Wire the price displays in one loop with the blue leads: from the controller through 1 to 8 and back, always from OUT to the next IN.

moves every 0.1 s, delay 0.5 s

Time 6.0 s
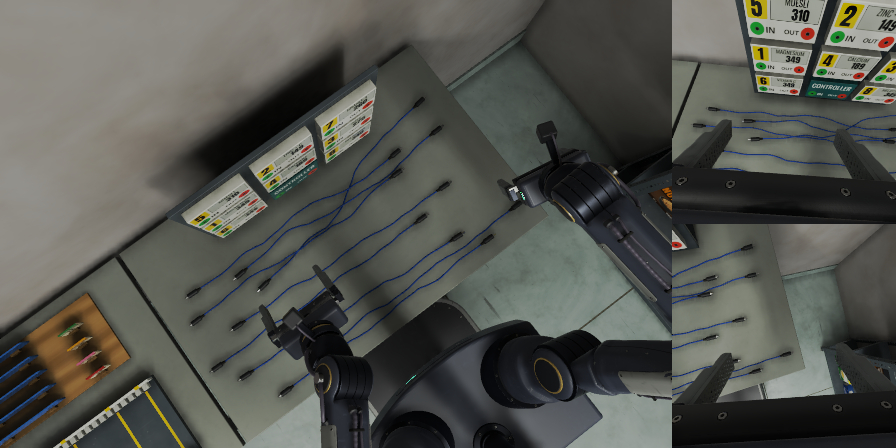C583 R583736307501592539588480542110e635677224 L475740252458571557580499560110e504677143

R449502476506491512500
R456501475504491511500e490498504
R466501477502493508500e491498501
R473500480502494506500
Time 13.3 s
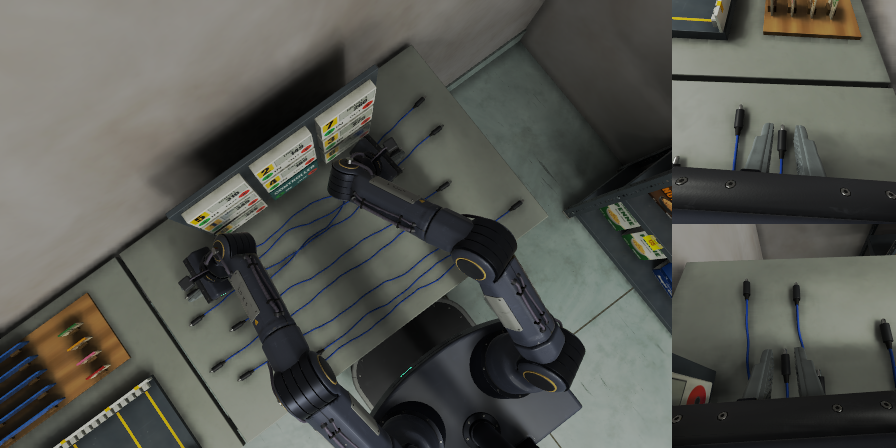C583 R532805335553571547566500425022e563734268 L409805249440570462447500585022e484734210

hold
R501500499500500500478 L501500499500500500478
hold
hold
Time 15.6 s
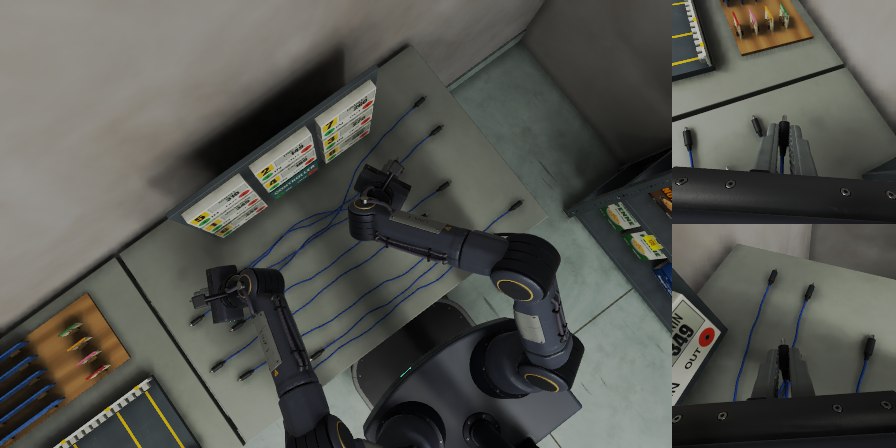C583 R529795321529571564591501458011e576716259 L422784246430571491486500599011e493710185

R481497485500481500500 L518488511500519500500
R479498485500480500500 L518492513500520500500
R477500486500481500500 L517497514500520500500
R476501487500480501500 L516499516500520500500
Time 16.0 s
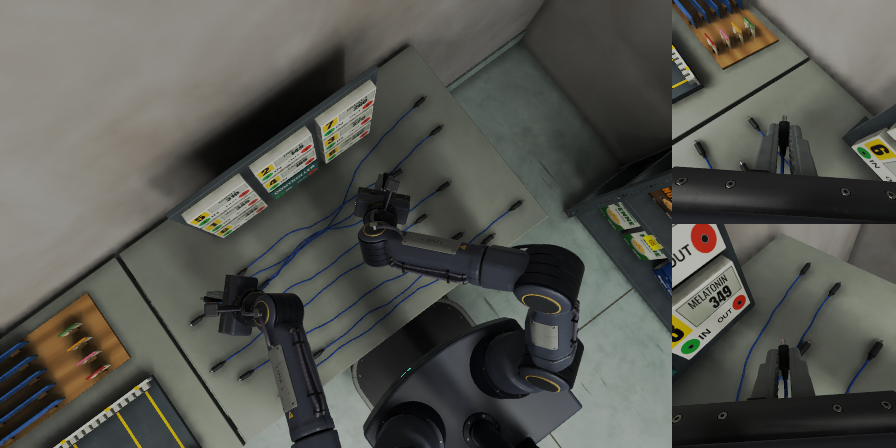C583 R523790313510571570599500485011e583711254 L431770246430571511515499599011e497704170

R475501489500480501500 L515501517500519500500
R475502491500481500500e501504509 L513502519500519500500
R472505499500482500500 L507505524500519500500
R470508508500484500500 L499508529501517500500
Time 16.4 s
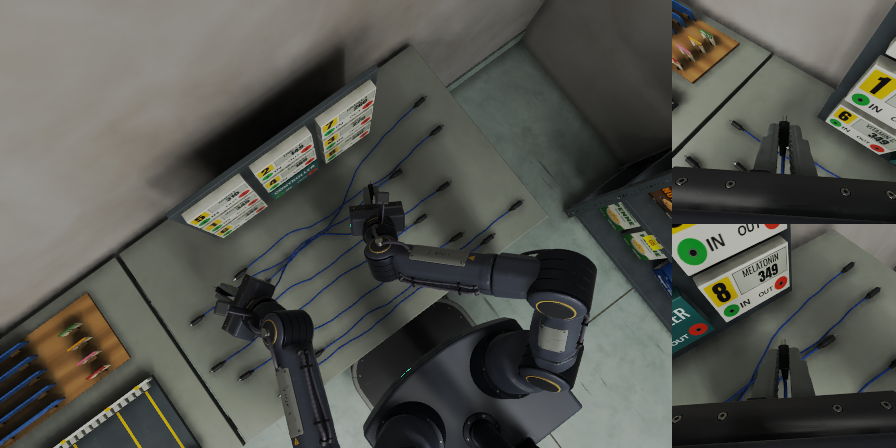C583 R514789306490571570599500514011e587709253 L439765251436571530542500591011e498702161

R472511517500488500500 L491511531500512500500
R477510521500492501500 L487510529500508500500
R482508520500495501500 L487509523500505500500
R488505515500497500500 L490506515501503500500
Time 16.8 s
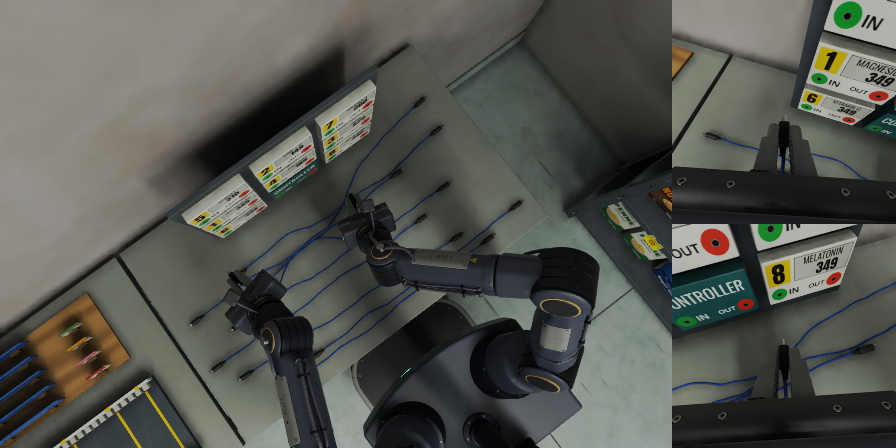C583 R503790302471570565591500541011e588709254 L445765258447571547566500575011e497702159

R495503508 L495502508
R499501503
hold
R501498499
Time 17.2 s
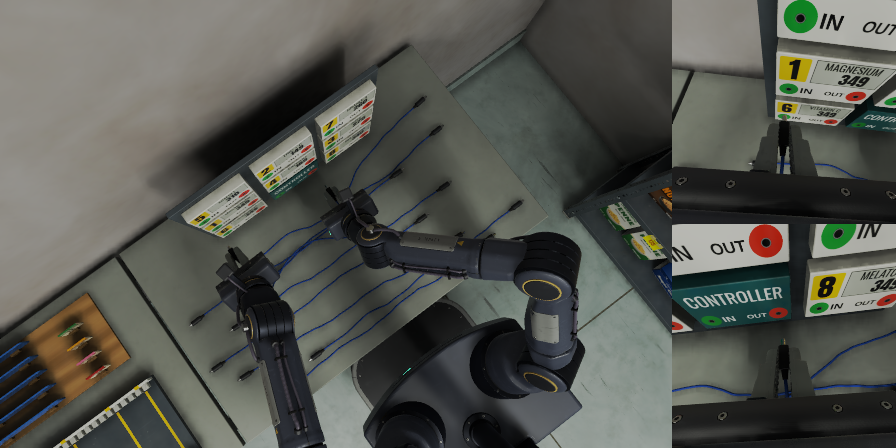C583 R491794308459571558582500557011e583715261 L442769271457571556579500561011e491706167

hold
hold
hold
L501499500
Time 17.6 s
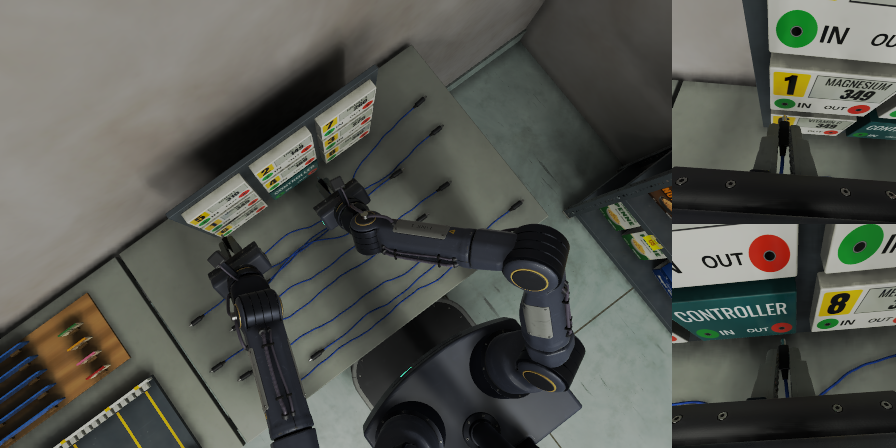C583 R488796312458571557580500559011e580718263 L439771276459571558581499559011e489708171

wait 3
R498503503 L498502503
R495506507 L496505507
R494506508 L495505508
R495503507 L495502507
R496500506 L495499506
R496499507 L495499507
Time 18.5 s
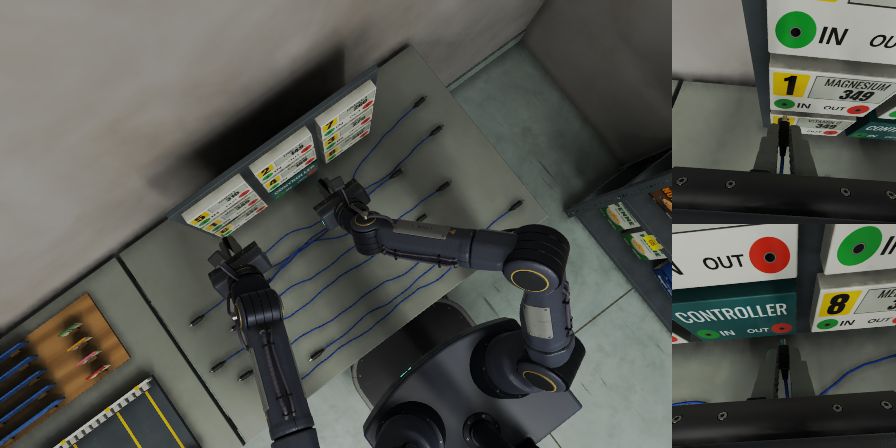C583 R488796312458571557580500559011e580718263 L439771276459571558581499559011e489708171

R495499509 L494499508
R493499512 L494499511
R494499511 L495499509501500501500
hold
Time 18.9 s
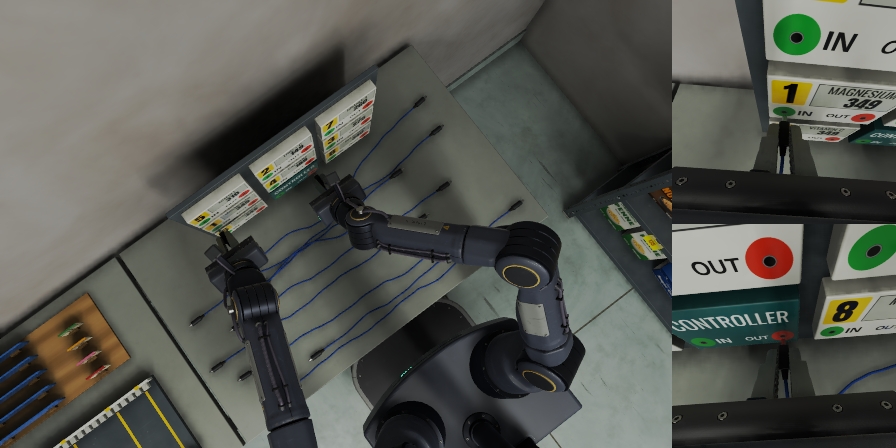C583 R485798315458571557580500559011e578720265 L436773279459571558581499559011e487709174

L497499506
hold
hold
R499499502501500501500 L500499502501500501500
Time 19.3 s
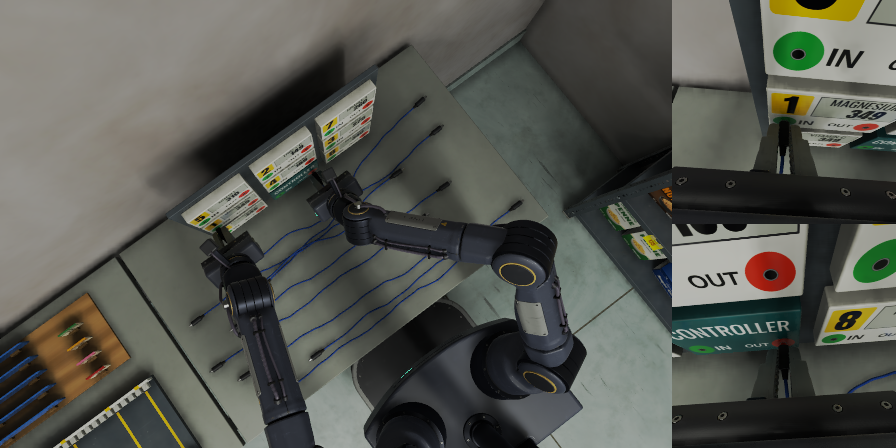C583 R484798317459572556580500559011e576722267 L435773281459572557581499559011e485711177

R502499498 L502499498500500501500
L503499497
R502499498500500500500
hold
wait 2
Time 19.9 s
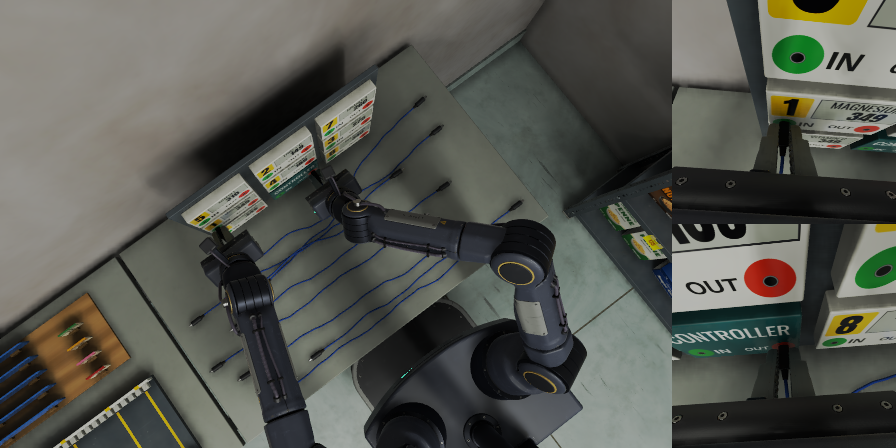C583 R484798317459572556580500559011e576723267 L434773281459572556581500559011e485711178

hold
R502499498500500500511 L503499498500500499511
hold
hold
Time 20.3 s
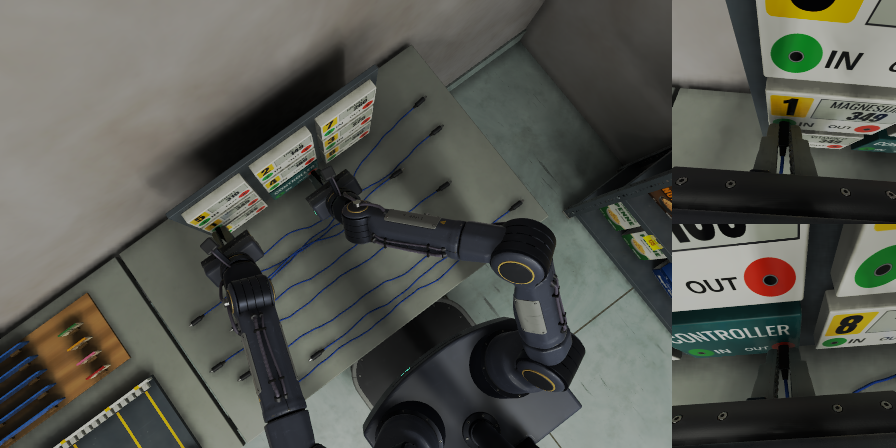C583 R484798317458571556580500560011e577722266 L434773281458571557581500559011e486711177

hold
hold
hold
R502497497 L502497497
R506493493 L505492493
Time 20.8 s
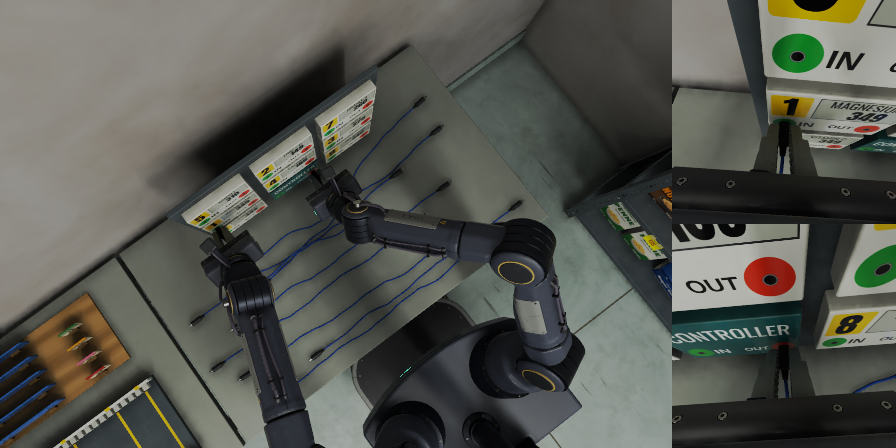C583 R484798317458571556580500560012e577722266 L434773281459571557581500559011e486711177

R514486485501502501500 L512486484501498501500
R524480478501505501500 L519480474501495501500
R534479474501509501500 L524480466501491501500
R542484476500514500500e522480482 L525484463500485501500
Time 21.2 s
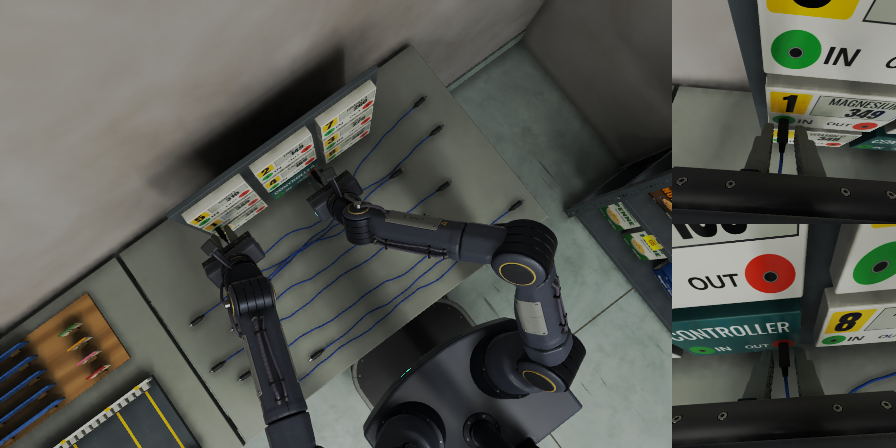C583 R484798317458571556580500560022e577721266 L435773281459572557581500559022e486711176

R545489481500517500500 L523491465500481500500
R543492490500518500500 L518496470500480500500
R541494497500519499500 L513501475500480500500
R538495504500519499500 L509505480500480500500
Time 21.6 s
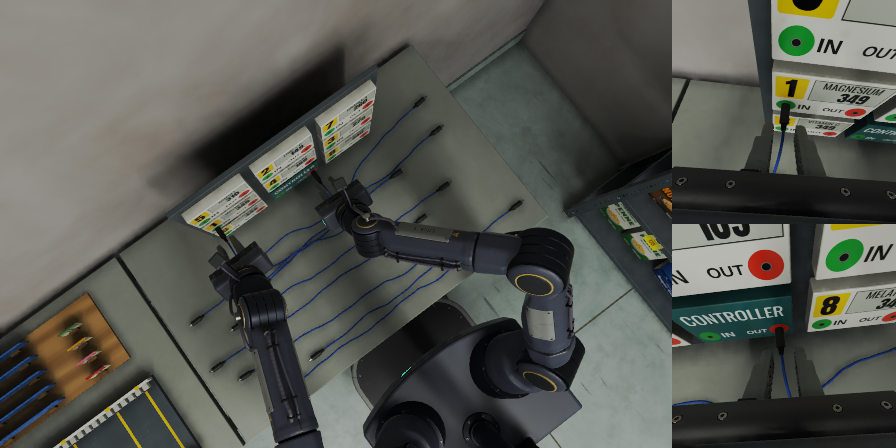C583 R491792310460570559583501556022e582716262 L441767273456571555578500563022e490707170

R536496511500519500500 L505509485499480500500
R534497516500519500500 L503513489499480500500
R533498520500519500500 L501514492500481500500e499503522
R531498521499518500500 L500515493500481500500
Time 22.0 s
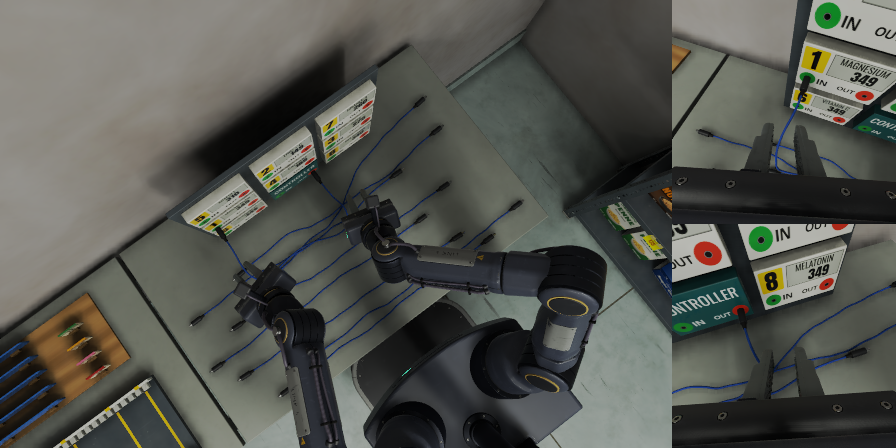C583 R509788303475570567594501535022e590708254 L449764259443570542559500581022e499701161

R532498521500518500500 L499515493500481500500
R532498521500518500500 L500516493500481500500
R532498522500519500500 L499516493500480500500
R531498522500519500500 L499516493500480500500
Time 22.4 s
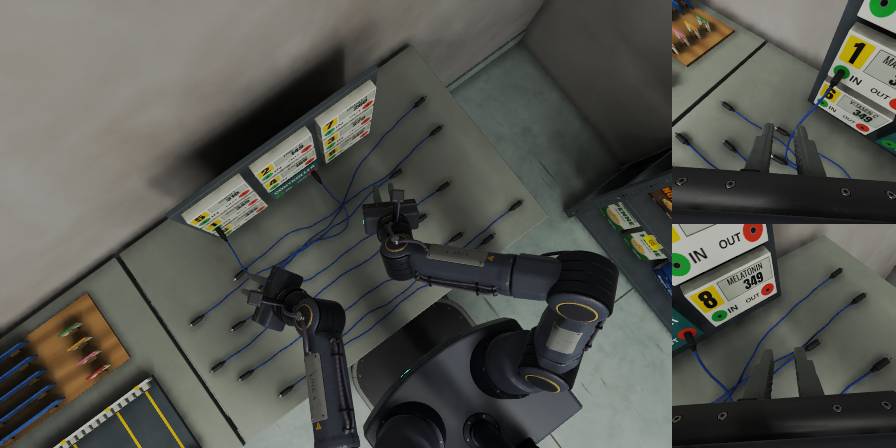C583 R523786309494570571600501508022e594706252 L451768254433570524534500594022e502701165

R531498521500518499500 L499515494500481500500
R532497521500518499500 L499515493500481500500
R531498521500518500500 L499515493500481500500
R531498522500519500500 L499516493500480500500
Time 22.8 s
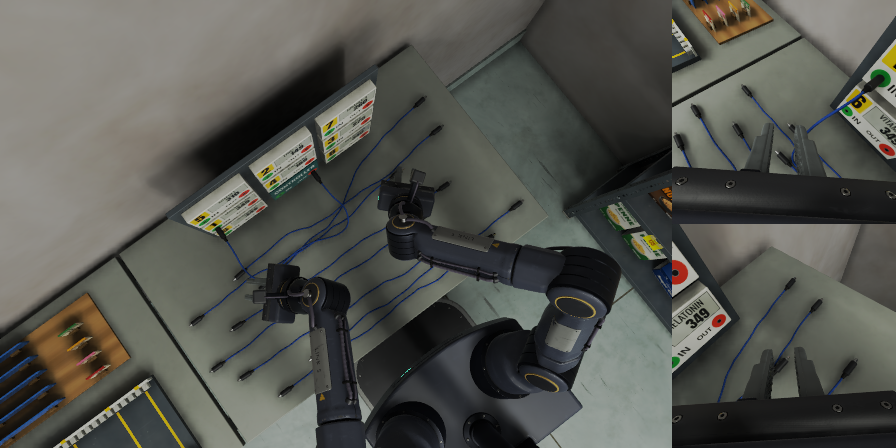C583 R537786318513571569598501481022e594707253 L450775251429570504506500600022e502703175

R529500522500518500500 L498518495500481500500
R528503523501518500500 L496522497500480500500
R520510523500516500500 L493528503500481500500
R508519523500514500500e482523524 L488535511500483500500
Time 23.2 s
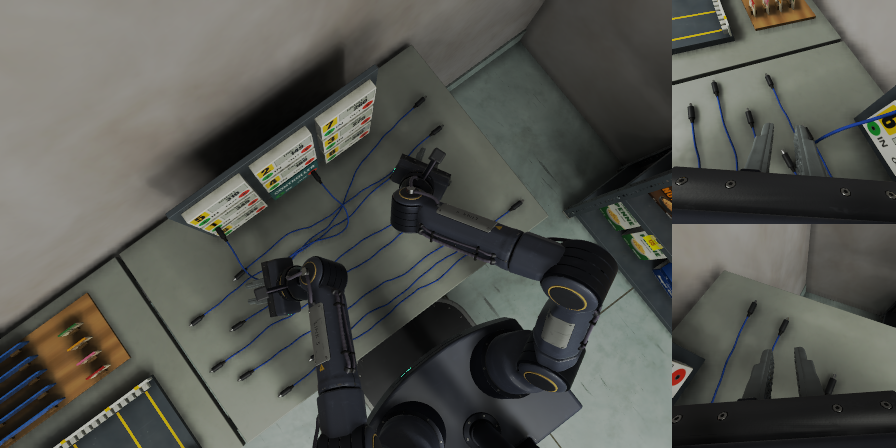C583 R550785328531571563590500455022e593708256 L450782248431570484478500597022e503706186

R498526521500511500500 L484537519501487500500
R491530519500509500500 L481533524501491500500
R490526515501506500500 L482524523500495500500
R491520511501504500500 L485513519500498500500
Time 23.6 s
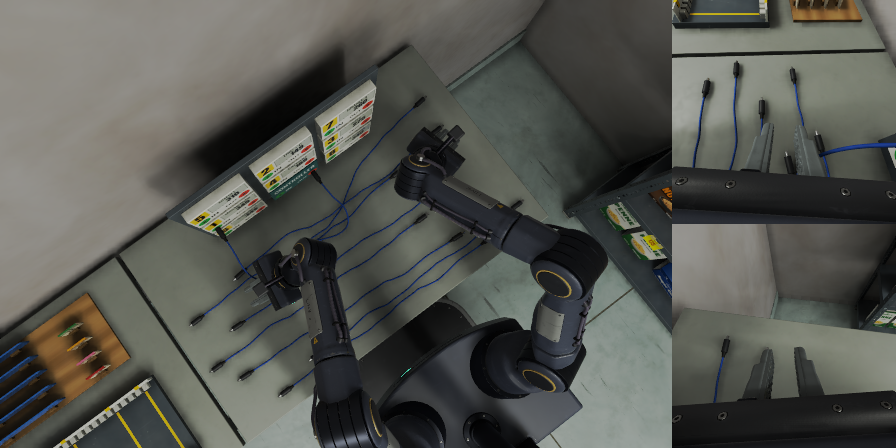C583 R561786337547571553575501434022e591712261 L448790247438570465451500587022e502712198

R495510506 L491503511
R498504501 L497499504
R500500499500500500500
hold
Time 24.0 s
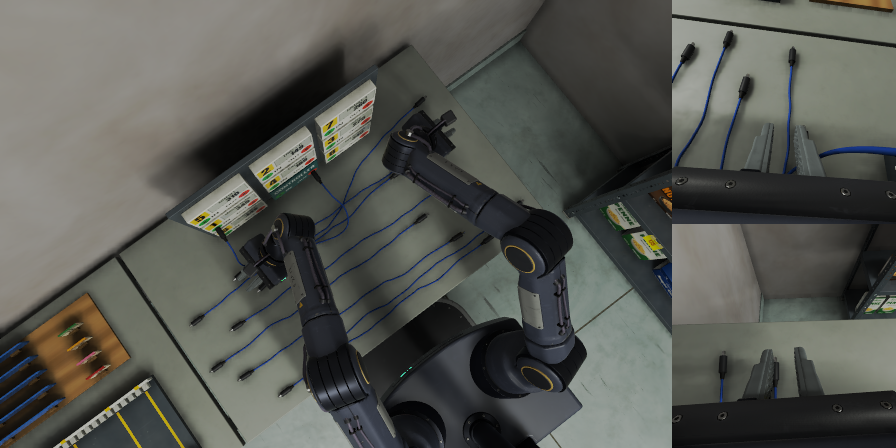C583 R560798347554571544563500423022e582722270 L441805256446571455436500577022e498728214

hold
R500507499500498500500 L499502499
R500515499500497500500 L498504498
R500520498500497500500 L498508497500499500500
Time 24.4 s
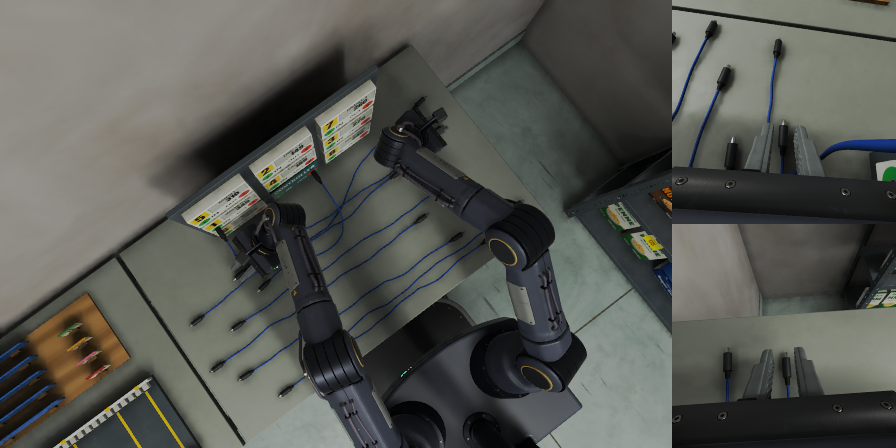C583 R558802349555571544561501421022e578728273 L438807260446571454435500576022e496736219

R500519498500498500500 L499510497
R500517499 L499511498
R501514499 L499510499
R501507499 L500506499
hold
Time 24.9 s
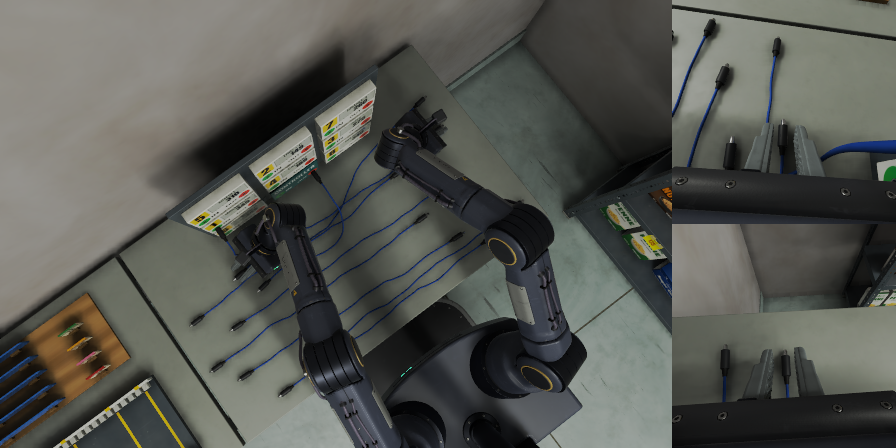C583 R558805349555571544563500422022e577729274 L438808260446571454436500576022e496736219

hold
R500499499500500500478 L500502499501500500478
hold
hold
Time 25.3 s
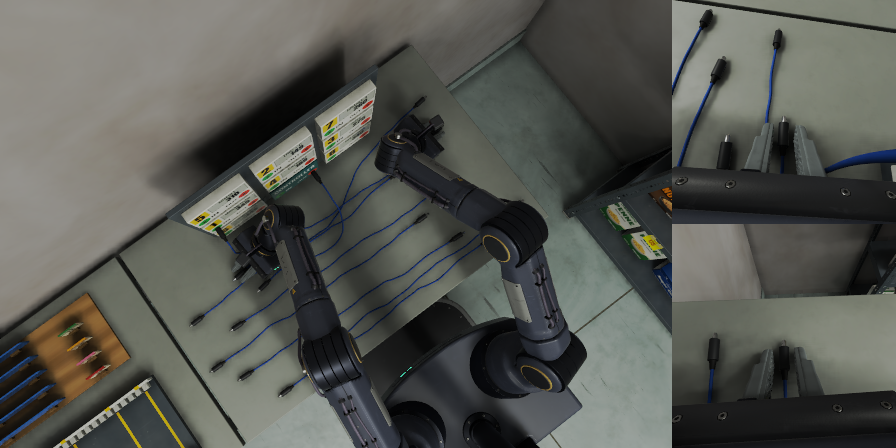C583 R558813349554571545564500423022e576731275 L437813260446571454435500576022e495738220

hold
hold
hold
hold
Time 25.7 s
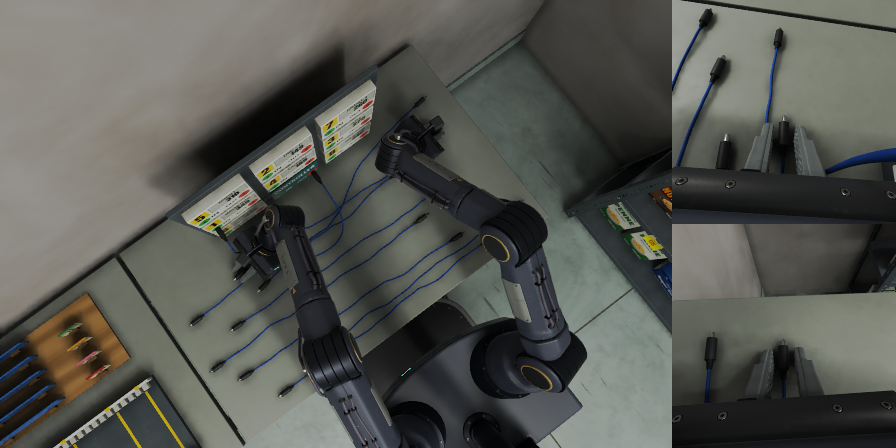C583 R558813349554571545564500423022e576732275 L437813260446570454435500576022e495738220

hold
hold
hold
R499499499
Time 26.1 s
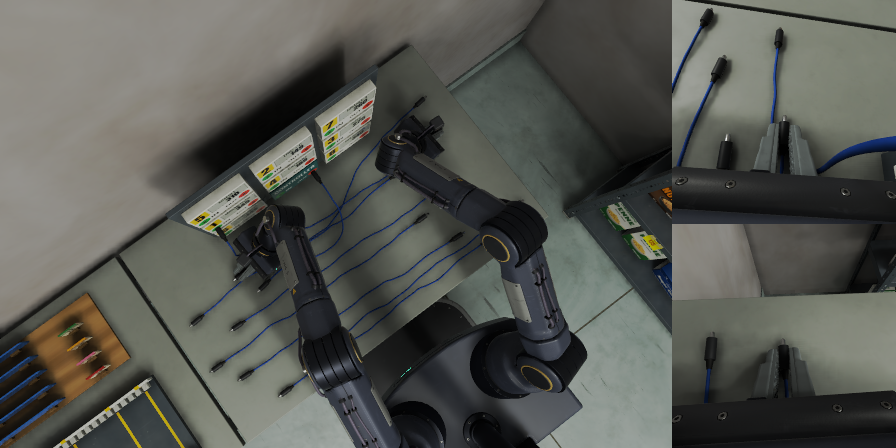C583 R558813349554571545564500423011e576732275 L437813260446570454435500576011e495738220

hold
R499499499
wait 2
R500493497500498500500 L504497495501502500500
R500485494500496500500 L509492489501505500500
R501471489501492500500 L516482481500508500500e506467477
R500461484501489500500 L522473478500511500500
R498454478500487500500 L523468480500514500500
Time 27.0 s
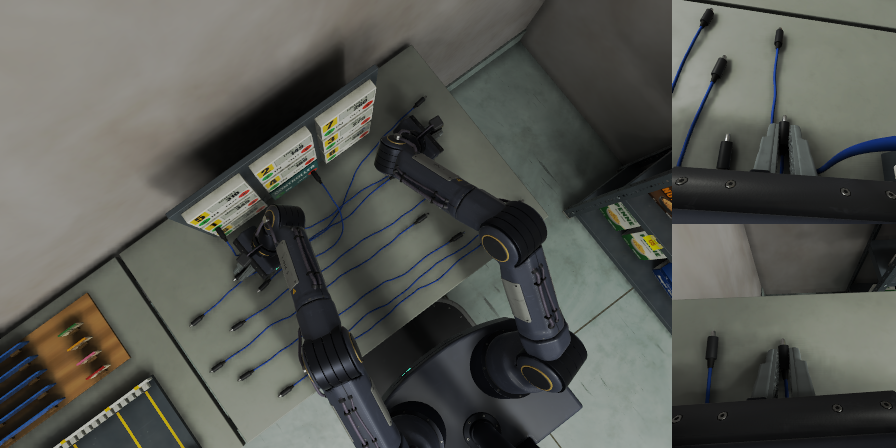C583 R558813349554571545564500423011e575732275 L437813260446570454435500576011e495738220

R496453475500487499500e527471477 L521467486500515499500
R494452473500486499500 L518466492500516499500
R494454472500486500500 L516466496500516500500
R492454472500485500500 L516466498500516500500
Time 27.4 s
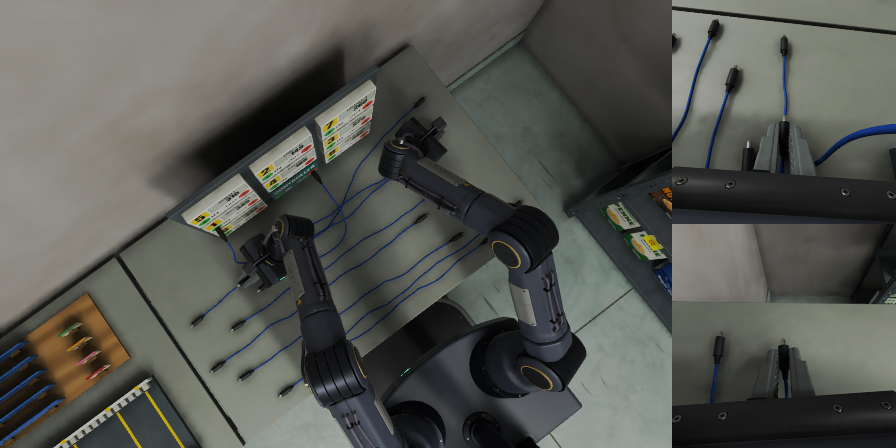C583 R558805346550571550571500429011e579726272 L442808255442570459442500581010e497730215

R492453471500485500500 L516466498500516500500
R491454472499485500500 L515467498500516500500
R490455472500485500500 L515467500500517500500
R487457472500484500500 L515468502500518501500
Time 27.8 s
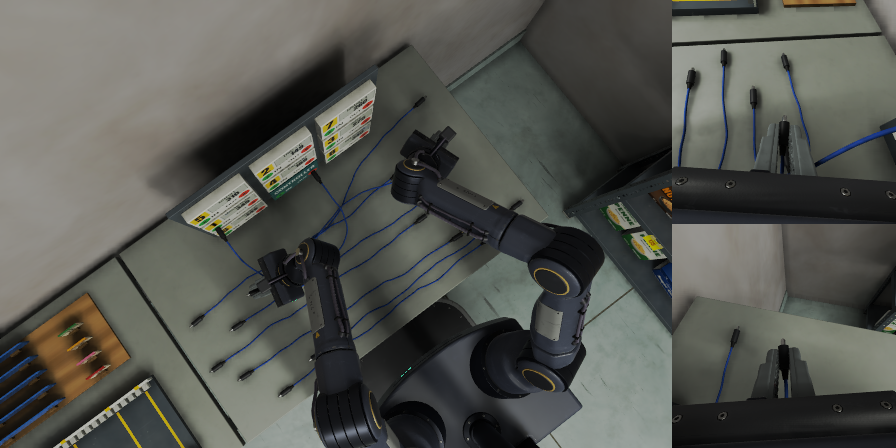C583 R556785336539570559583500445011e590713262 L450794250435571473462500592010e502714200

R484460473500483500500 L514472504500519501500
R481466476500482500500 L513476508500520500500
R478472478500482500500 L511480511500519500500
R475478481500482500500 L509485514500519500500
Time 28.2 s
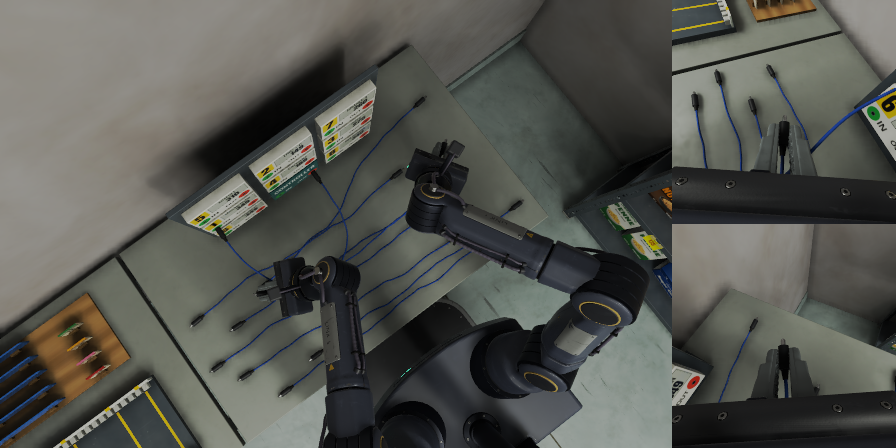C583 R552766324525571566594500465011e603704251 L457780249430571490485500599010e505706186

R472484484500482500500 L508489516500520500500
R470490486500482500500 L506492518500520500500
R469494488500482500500 L505495520501519500500
R467498489500482500500 L505499523501519500500
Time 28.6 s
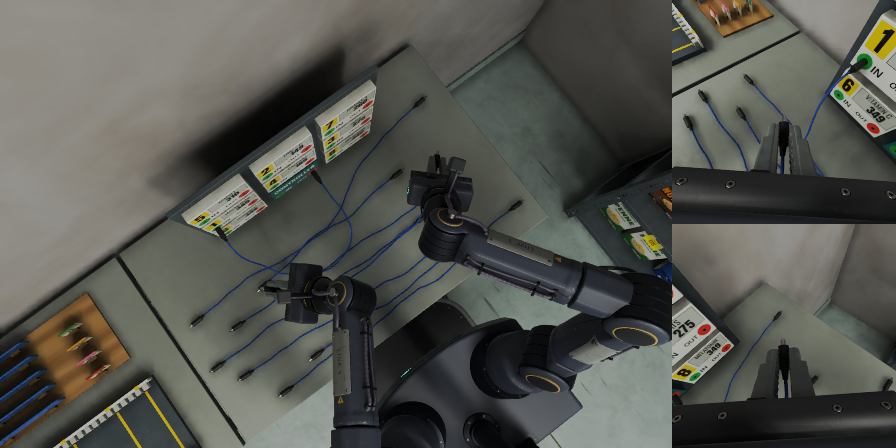C583 R545751313507571570599500490011e612701243 L462769252430571509513500599011e506701174

R465501491500482500500 L504501524500520500500
R465502491500482500500 L503502525500520500500
R467502492500482500500 L500503526500520500500
R471501493500484501500 L496505530501518500500
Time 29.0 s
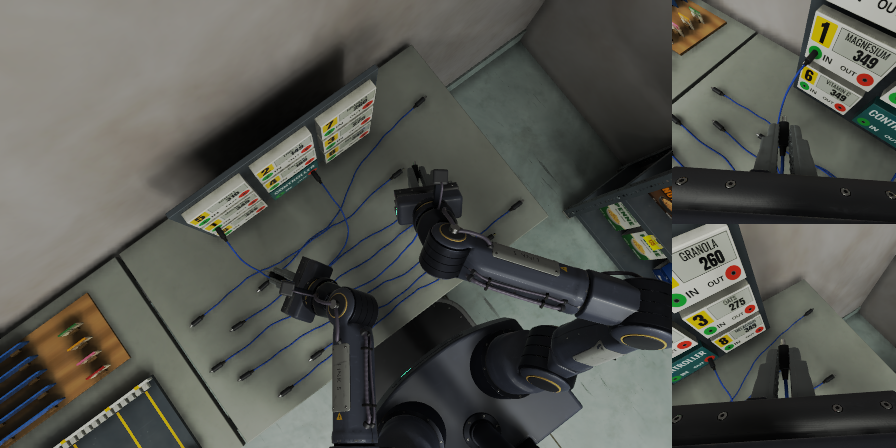C583 R533745307489571570599500515011e614701242 L465765259435571528540500592011e505701168

R477501494500486501500 L491508533501516500500
R486500495500489501500 L485509533500512500500
R493499497500492500500 L483509529500508500500
R498499498500495500500 L485508522500504500500
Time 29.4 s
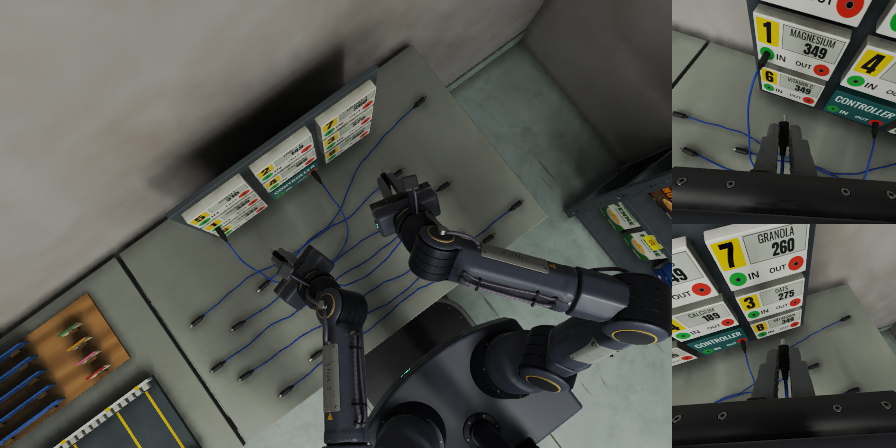C583 R518745303472571565591499541011e611701244 L466766270446571546564500577011e502701168

L489506515501503500500
L495502508
L499500502
hold
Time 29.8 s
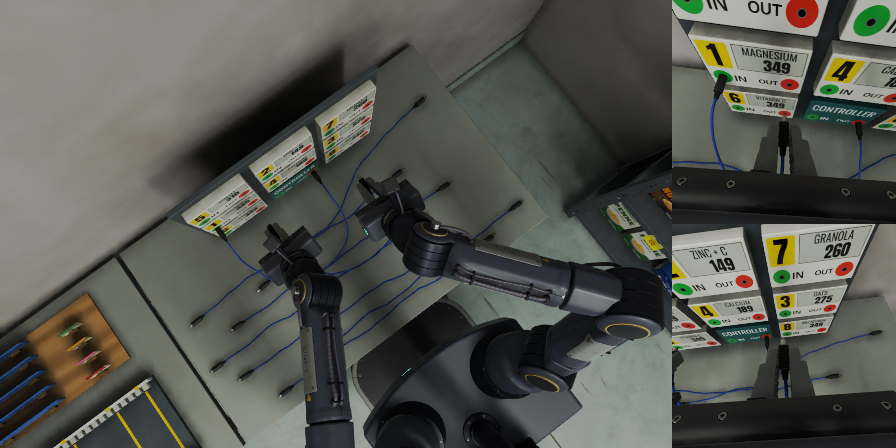C583 R510746301460571558582500557011e609702246 L462769284457571556579500562011e497704175

hold
L500499499
hold
hold
